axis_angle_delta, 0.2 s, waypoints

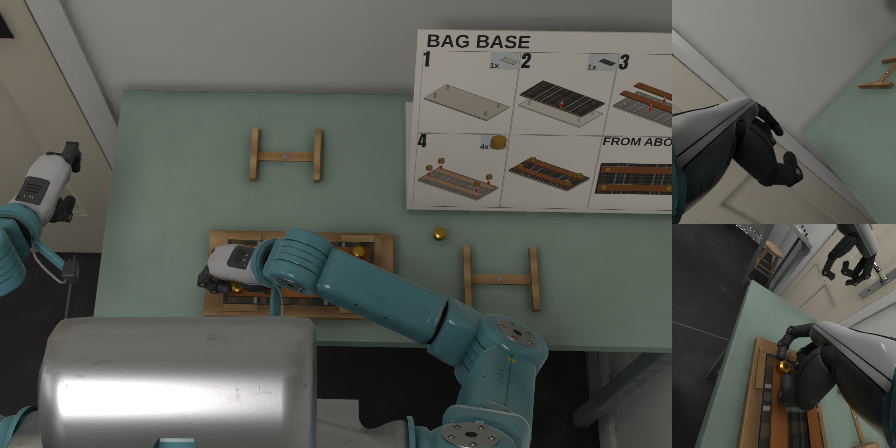R 387 39 21, 0 0 -100, 42 91 0, 6, tips 7 32 106, 29 61 108, 7 45 69. L 504 274 119, 41 -7 -91, -89 16 -42, 19, tips 17 -23 106, 17 -70 108, 6 -43 74. Base. Camera -52 -124 1310, 39 2 -92, 3 -100 -1

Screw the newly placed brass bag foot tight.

right position: 0.0 0.0 0.0; gripper: 0.0; thumb: 0.4 0.8 -0.2; index: -0.4 -0.9 -0.3; middle: 0.0 0.0 -0.1
left position: 0.0 0.0 0.0; gripper: 1.9; thumb: 0.0 0.0 0.0; index: 0.0 0.0 -0.1; middle: 0.0 0.0 0.0
base: 0.0 0.0 0.0
